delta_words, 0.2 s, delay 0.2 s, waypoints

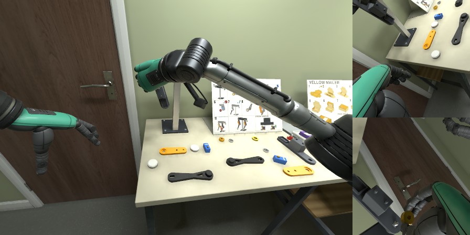R -73 91 445, -13 2 99, -86 50 -12, 17, tips 15 29 124, 24 61 126, 6 60 125, -10 42 56, -22 42 51. L -251 246 238, 0 100 0, -54 0 -84, 96, tips 15 12 123, 21 -106 124, 4 -106 125, -13 -107 122, -28 -104 102. Base. Camera 404, 2 48 87, 100 -4 0

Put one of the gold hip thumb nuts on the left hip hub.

R left 1 up 3 away 12 tipaway 1 close 14t502518495i499489497m500492496r501499501l501499501 L right 0 B500500500
